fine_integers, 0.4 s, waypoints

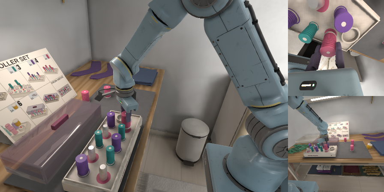R 519 -106 132, 0 -1 -100, 65 -76 1, 36. Base. Camera 364 413 523, 13 -86 -50, -98 -19 7
51886,-10631,13184,29408,10761,-21,3626,0,0,0

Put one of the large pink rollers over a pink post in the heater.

51882,-10626,11456,29412,10765,-18,2720,-1,-1,0
